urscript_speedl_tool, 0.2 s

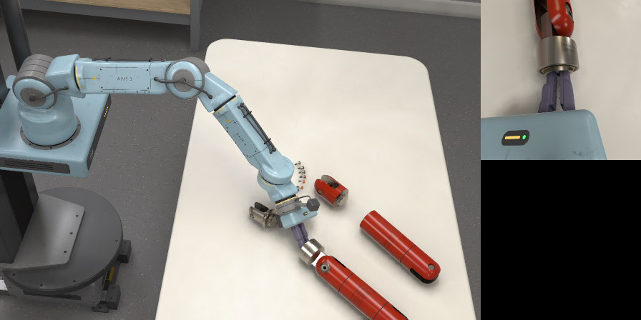R 238 1282 887, 40 53 -75, -67 -39 -63, 6. Base. Camera 1317, 5 74 67, 100 -6 0

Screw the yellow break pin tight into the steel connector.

speedl(in_tool([0.006, -0.002, 0.008, -0.28, 0.03, -0.40]), a=5)
rq_move(226)
set_base([0.000, 0.000, 0.00])
